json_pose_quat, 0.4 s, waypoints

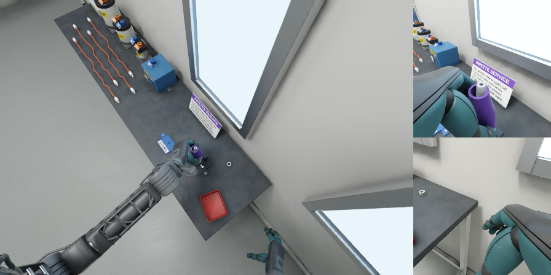R 177 -201 68, 17 38 -91, 91 -42 0, 96, tips 15 -12 123, 21 106 124, 4 106 125, -13 107 122. L 425 116 172, 26 -44 -86, -87 -49 -2, 32, tips 15 -21 124, 24 -67 126, 6 -69 126, -10 -42 56. Base. Camera 214 15 933, 35 10 -93, 27 -96 0
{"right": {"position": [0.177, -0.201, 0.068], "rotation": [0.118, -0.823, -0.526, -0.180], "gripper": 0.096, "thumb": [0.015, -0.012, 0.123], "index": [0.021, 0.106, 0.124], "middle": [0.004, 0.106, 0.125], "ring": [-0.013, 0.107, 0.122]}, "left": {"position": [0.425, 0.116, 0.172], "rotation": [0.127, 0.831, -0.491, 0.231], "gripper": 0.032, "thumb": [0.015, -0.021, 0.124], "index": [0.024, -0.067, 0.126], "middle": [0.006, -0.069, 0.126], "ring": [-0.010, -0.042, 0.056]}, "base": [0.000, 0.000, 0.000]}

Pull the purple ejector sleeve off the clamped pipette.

{"right": {"position": [0.178, -0.201, 0.067], "rotation": [0.122, -0.824, -0.522, -0.185]}, "left": {"position": [0.425, 0.116, 0.207], "rotation": [0.127, 0.830, -0.492, 0.230], "gripper": 0.018, "thumb": [0.017, -0.050, 0.115], "index": [0.022, -0.051, 0.121], "middle": [0.006, -0.054, 0.120]}}
